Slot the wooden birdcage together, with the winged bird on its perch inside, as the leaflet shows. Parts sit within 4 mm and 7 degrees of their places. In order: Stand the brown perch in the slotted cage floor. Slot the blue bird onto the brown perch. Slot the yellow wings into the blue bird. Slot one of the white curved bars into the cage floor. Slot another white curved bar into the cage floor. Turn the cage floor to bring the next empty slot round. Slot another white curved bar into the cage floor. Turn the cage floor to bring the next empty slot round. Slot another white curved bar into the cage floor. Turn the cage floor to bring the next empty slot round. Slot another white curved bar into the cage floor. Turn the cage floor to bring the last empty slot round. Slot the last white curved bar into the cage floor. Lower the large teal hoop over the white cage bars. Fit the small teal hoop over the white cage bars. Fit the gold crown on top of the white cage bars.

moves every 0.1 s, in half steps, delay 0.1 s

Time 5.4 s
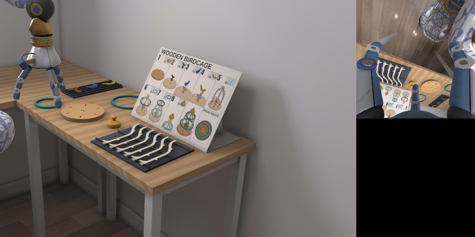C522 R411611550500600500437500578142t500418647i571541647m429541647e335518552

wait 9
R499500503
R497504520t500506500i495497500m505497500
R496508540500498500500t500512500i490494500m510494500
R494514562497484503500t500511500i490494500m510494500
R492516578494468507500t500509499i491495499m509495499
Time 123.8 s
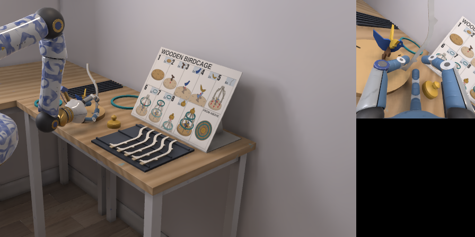C522 R429651638545508589589495455030t500477647i520512647m480512646e405565587

R532488443468502517500
R541488433451500528500e486374441
R539490440442496533500e469362431
R538490449433496532500
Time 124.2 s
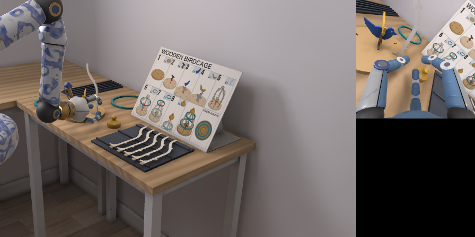C522 R434650627544531585589496455030t500477647i520511647m480512646e405549580

R537492451428498525500
R538492453425500516500
R538492455424504508500
R543492456424508503500
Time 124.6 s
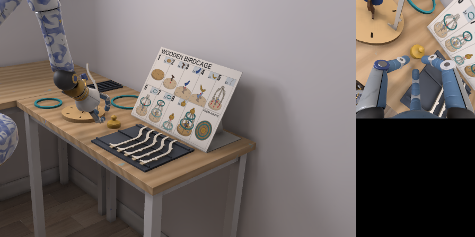C522 R441650615533574559591492459030t500477647i520511647m480512646e396526566

R546494452425514501500
R552496446435524510500
R556500440454534526500
R560504434476540539500
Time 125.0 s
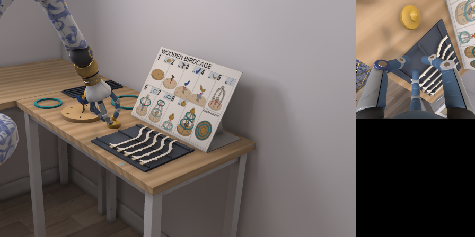C522 R451649603533594511587475458030t500477647i520511647m480512646e396524563

R560510432498542544500
R552516439508536538500
R540522453509526524500
R525522469504514511500
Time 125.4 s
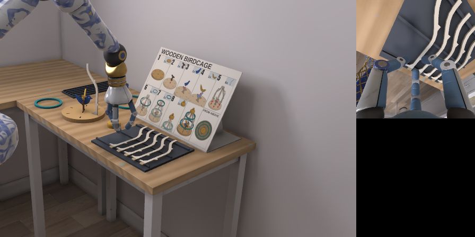C522 R462651589506600498577495436030t500477647i520511647m480512646e415532550

R511518485500506504500
R504512494
hold
hold
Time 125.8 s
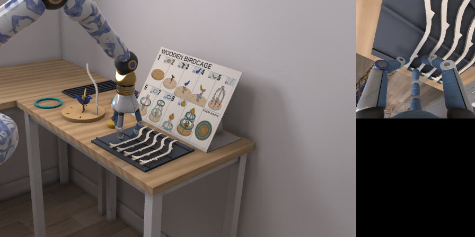C522 R465655584500600500572500431030t500477647i520511647m480512646e419536547

hold
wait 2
R501510504
R503522507
R504530509
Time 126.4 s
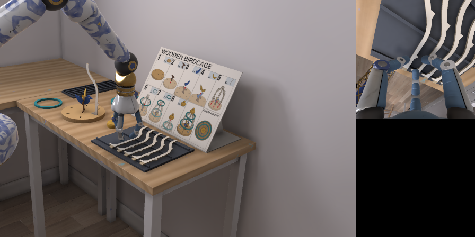C522 R466657585500600500573500431030t500477647i520511647m480512646e420537548

R502530506
R501524502
R500516500
hold
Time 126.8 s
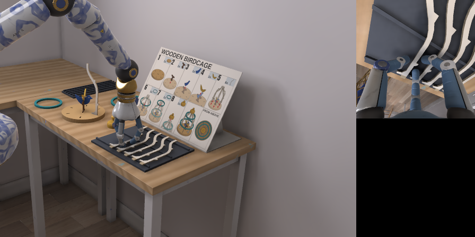C522 R466662586500600500573500431030t500477647i520511647m480512646e422541550

R500502500
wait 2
Rt500505500i496497500m504497500
hold
Rt500506500i496497500
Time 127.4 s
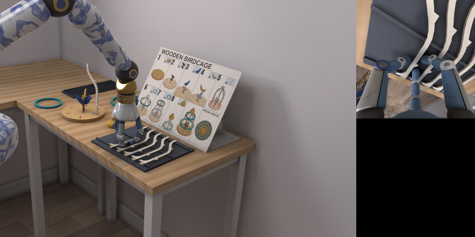C522 R466663586500600500573500431026t500479647i519511647m482511646e422541550

Rt500506500i495497500m504498500
Rt500505500i495497500m504498500
Rt500506500i494497499m504498500
Rt500501500i493496499m504497500
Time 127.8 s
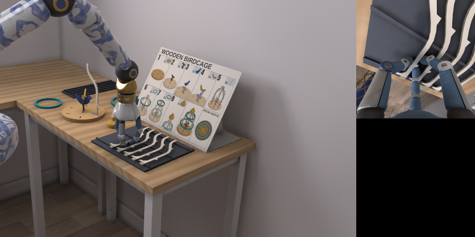C522 R466663586501600500573500431017t500486647i517510648m486508647e422541550

Ri493496499m499500500
Rt500500499i493496499
Ri493495498
Ri492495498
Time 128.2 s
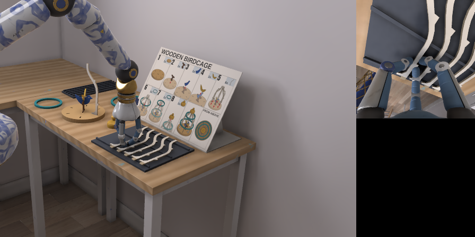C522 R466663586501600500573499431015t500485647i513508648m486509647e422541550

Rt500505498i495496497m504497498
Rt500511495i488493493m512492494
Rt500517491i483489488m518489489
Rt500518490i483488487m517488489
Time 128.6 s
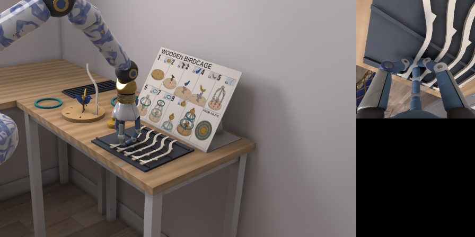C522 R466663586500600500573500431009t500486647i508506646m490507646e422541550

Rm515488489
Ri485488489
Rt500516491m514488490
hold
R500496500i486487489
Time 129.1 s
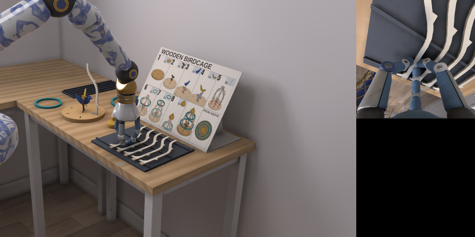C522 R466663586500600500573500431007t500487646i507506646m490507645e422541550

R500490500
R500482500
R500476500
R500470500t500517491i487486490m513487490e494484485
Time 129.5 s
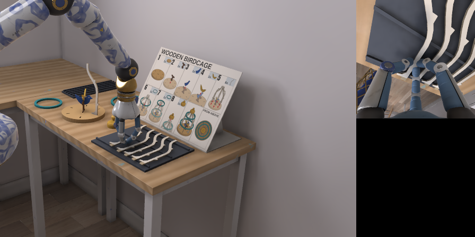C522 R466660586500600500573500431007t500487646i507506646m490507645e421540550

R500470500e494484485
R502476499
R500488500
hold
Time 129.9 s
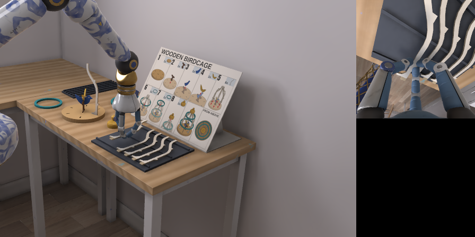C522 R466655586500600500573500431007t500486647i507505646m490506645e420537548

Ri488486490m513487490
hold
R499494503t500526483i479481481m522482482
R498486507t500532477i473478473m528479474
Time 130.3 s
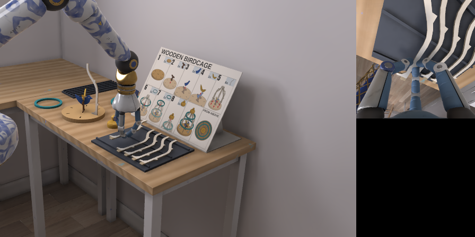C522 R466655586500600500573500431007t500486647i507505646m490506645e420537548

R496474523502500499500t500533476i472478472m528479473
R490462551504498499500i473478473
R482458569515494494500t500531478m527479474
R474464572534494487500
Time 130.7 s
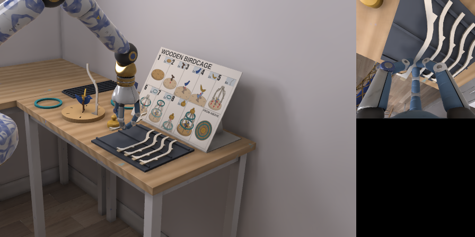C522 R465649593501600502573501432006t500487646i507505645m491506644e418535549

R468472562549504483500
R467480549557520487500
R469488536561532491500i474477475
R473494523560540500500
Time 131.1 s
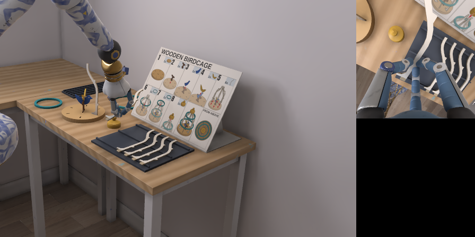C522 R459643607513593535569517430006t500487646i507505645m491506644e414528543

R476496516549534494500
R479498512530522478500t500532477m526479475
R473502513508510465500
R467504515490504457500
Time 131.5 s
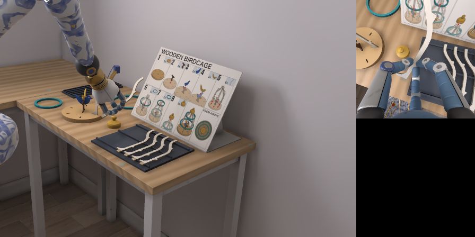C522 R455642611529578556557533425006t500487646i507505645m491506644e417528532

R453504518489510449500
R436506516500520444500i475477475m525478476
R423510511506524442500
R417514506504524438500
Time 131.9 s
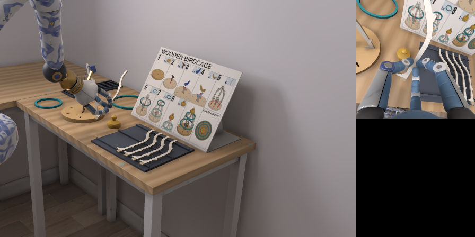C522 R444643615562561549557508418006t500487646i507505645m491506644e405526555

R410518507498524434500
R409518507493526436500
R412514521497532441500t500532476i476477476e407626630
R420506542507540450500e384612605
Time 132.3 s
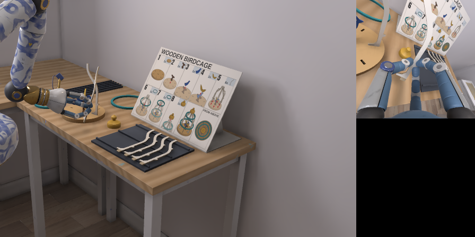C522 R426645616589527535540484410006t500487646i507505645m491505644e395546585

R435502559521542464500e375586576
R458498574537538479500m524478477e381556548
R479500573537526490500e410542528
R493508560522512496500e446536516
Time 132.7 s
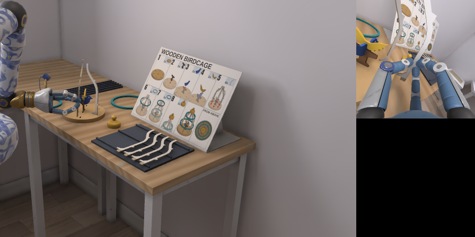C522 R415644629599501511511496401006t500486646i507504645m491505644e371564602

R502514538508504499500t500533476i477476477
R503514518
R500510506
R501504502
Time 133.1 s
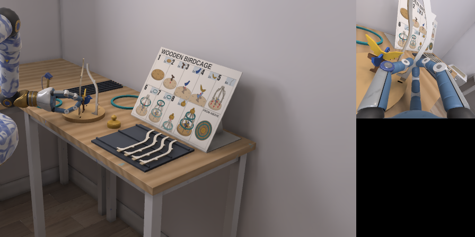C522 R415646636600499507507502400006t500486646i507504645m491505644e364570604

Ri478476477m523478478
hold
R500500500
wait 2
R502504499503498497500
R502508499502498495500
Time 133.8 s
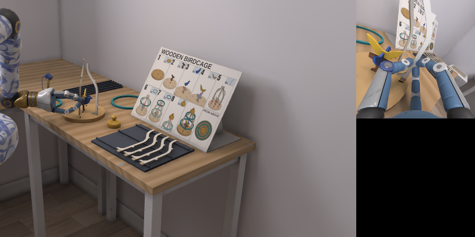C522 R415646636600500507507502400006t500486646i507504645m491505644e364571604

R502510499502498493500t500533475i479476478m522477479
R500510500
R500510500
R500508500
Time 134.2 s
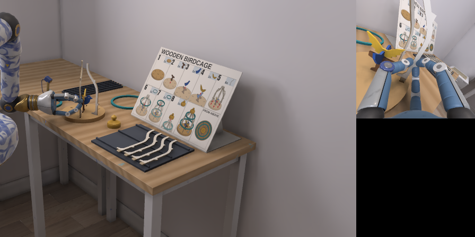C522 R416648636600496509509503400006t500486646i507504645m491505644e364574605

R500506500
R500508500
R500510500i479476479m520478480
hold
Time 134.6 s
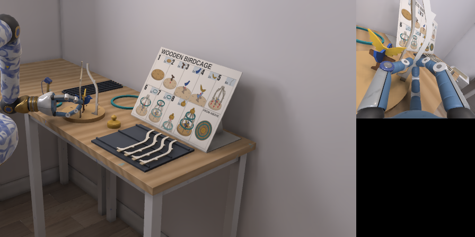C522 R416649636600495509509503400006t500486646i508504646m492505644e364576605

hold
R499508498
Rt500534474i478476477m518478481
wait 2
R500504500m517478482
R500498500
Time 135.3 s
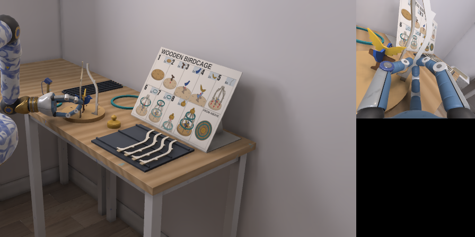C522 R416649636599495509509503400006t500486646i509503646m493504644e364576605

R499496498
R499494498503498501500
R499494498t500535474i479476479m517477482
R500496500500500500500
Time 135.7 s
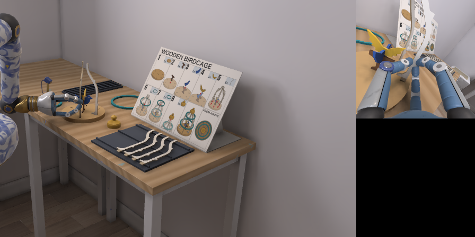C522 R416649636599496510510504401006t500486646i509503646m492504644e364575605

hold
hold
hold
R499500498502502499500
R497502499t500535473i479477479m516477482
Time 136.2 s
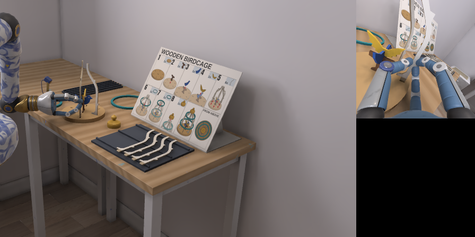C522 R416648636599495509509504401006t500486646i509503646m492504644e364574605

R497506499
R500508500
R502508499
R500506500
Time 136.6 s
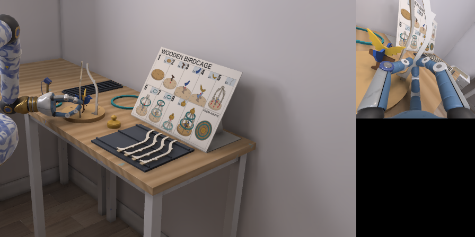C522 R415650636600495508509505400006t500486646i508503646m492504644e363576605

R500506500
R500508500500500500500
hold
hold
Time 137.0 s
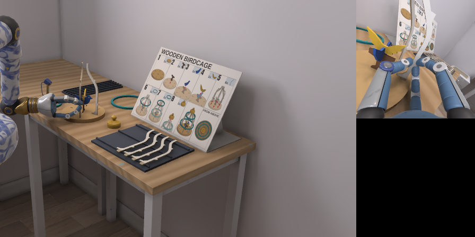C522 R415650636600495508508505400006t500486646i509504646m492504644e363577605

hold
R500506500t501535473m515476483
R500508500
hold
hold
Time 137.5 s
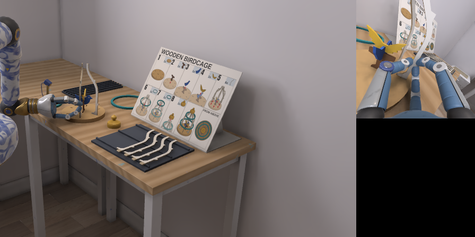C522 R415651636600495508509505400006t500486646i509504646m492504644e363577605

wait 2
R500504500499502503500
R500508500
R500510500499500503500
R500512500
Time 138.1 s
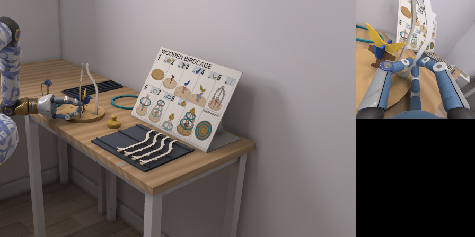C522 R415652636600495507508505400006t500486646i509504646m492504644e364578605

R500512500
hold
Rt501535472i478476478m514477484
hold
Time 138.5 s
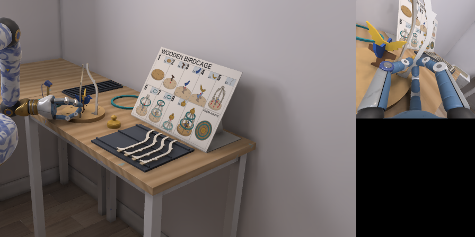C522 R415652636600496508508505400006t500486646i509504646m492504644e364578605

hold
R498500501
R498492501498498501500
R500490500498492501500
R501490497500484500500
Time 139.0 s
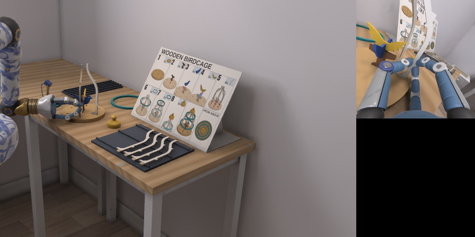C522 R415652636600496509509504400006t500486646i508504646m491504645e363577605

R503494497500480500500
R507498495500478500500
R514498497502474499500
R518500497502470499500
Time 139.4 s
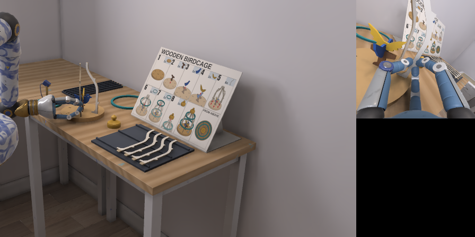C522 R416651636597496524524504403006t500486646i508503646m491504645e363574605

R523500498500464500500
R525498499500458500500
R528498500500456500500
R527498504502456499500
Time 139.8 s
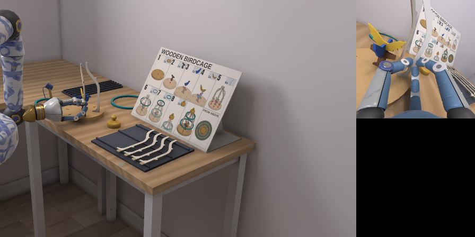C522 R421651636587496549549504413006t500486646i508503646m491504645e365572604

R528498506502456499500
R528498506500454500500
R527500509500454500500
R526500511500454500500
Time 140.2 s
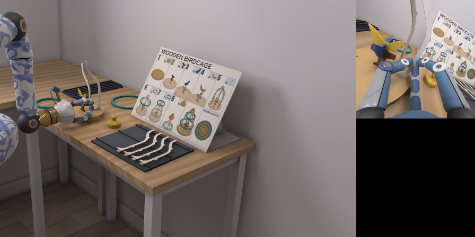C522 R426651639566496575575504434006t500486646i508503646m491504645e370573604

R525498516502456499500
R524498517502456499500e527530498
R519498516502460499500t501536472i480477479m515477483e521534498
R514498514500468500500
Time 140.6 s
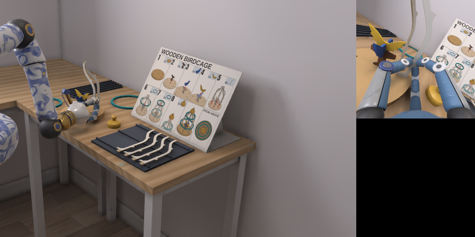C522 R430651642540496592592504460006t500486646i508503646m491504645e376578603

R510498509500478500500
R506500504500486500500
R501504504
R501508502
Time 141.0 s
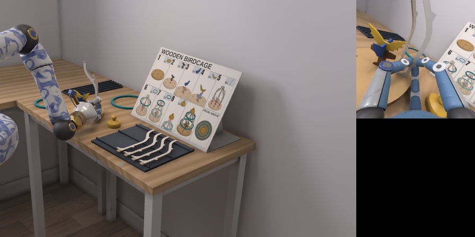C522 R431651644526497597597504474006t500486646i508503645m491504645e379582603

R500506500
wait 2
R500504500497500499500
R501506502495500498500
R499510503
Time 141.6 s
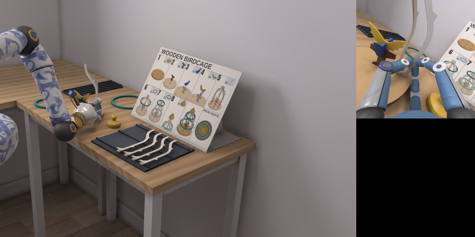C522 R431652645526497597597503474006t500486646i508504646m491504645e379583603

R498514501
R500518500496500501500
R500518500
R500512500t500531480i465482467m529484472
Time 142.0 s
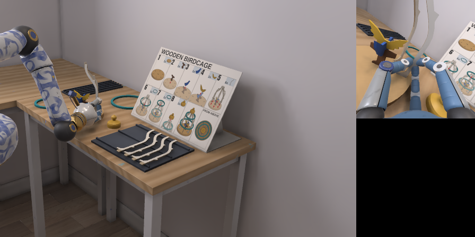C522 R432653645526498597597502474006t500486646i509504646m492504644e379584603

R500506500
R500500500
R499498498
hold
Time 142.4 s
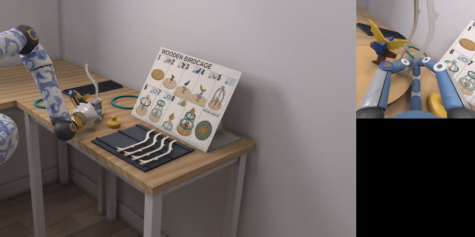C522 R431653645526499597597503474005t500486646i509505646m494506643e379583603

Ri467480469m527481473
hold
hold
R497502499500502496500
R497502499502504493500
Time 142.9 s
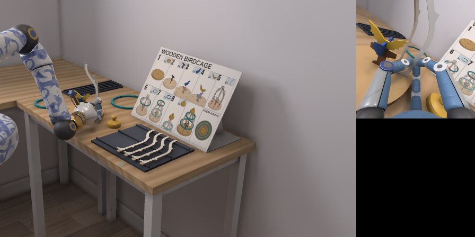C522 R431652645526499597597502474005t500486646i508505646m494506643e379582603

R497504499
hold
R497502499499500498500m527480473
R498500501
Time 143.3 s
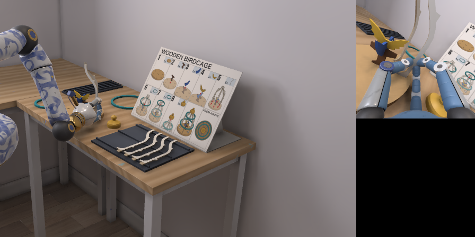C522 R431653645528497596596500472005t500486646i509505646m494506643e379583603

hold
R500500500
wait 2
Rt500517491i481488487m515488488
Rt500501500i499500500m501500500
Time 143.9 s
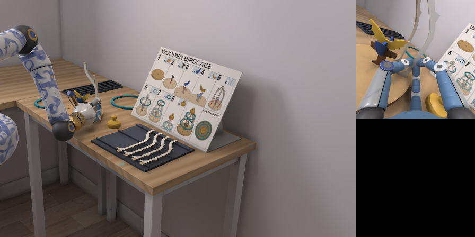C522 R431652645528497596596499472005t500486646i508505646m494506643e378583603

Rt500499500i501500500m500501500
Rt500499500i501500500m499501500
Rt500499499i501500499m499500499
Rt500498499i501500499m498501499
Rt500493499i509505499m492504501
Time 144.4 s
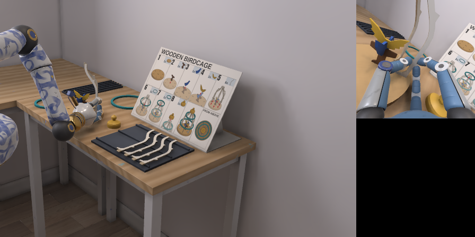C522 R431653645528497596596499472011t500483647i511507647m491507644e378583603

Rt500492500i511506500m491504502
Rt500496500i509505500m492503502
Ri503502501m495502502
R499500496t500501500m497501501
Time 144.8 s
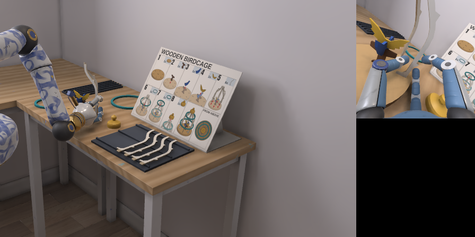C522 R431653645528497596596499472029t500476646i521512646m483511645e378583603

R496498491
R494496479e496500501
R492490467e496498501
R492490469e500496500
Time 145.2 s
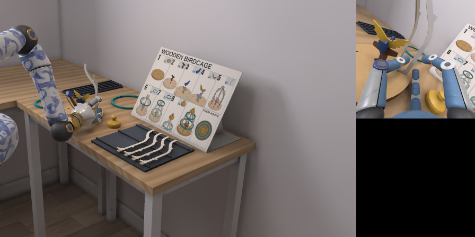C522 R430652642528498596596499472030t500477646i520512647m481511646e378583603

R495496482
R499498496
hold
hold
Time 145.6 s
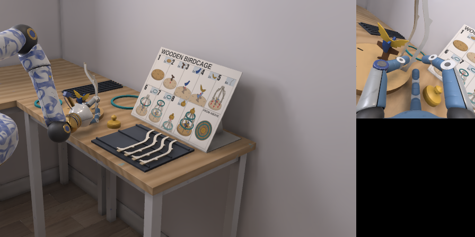C522 R429651639528497596596499472030t500477646i520512647m481511646e378583603

R489488494492502501500t500504500i496497500m504498500
R476474488478504504500
R465460492458506508500t500504500i495497500m504498500e425386495
R460454496439508509500t500504501i495497500m504497500e396342474
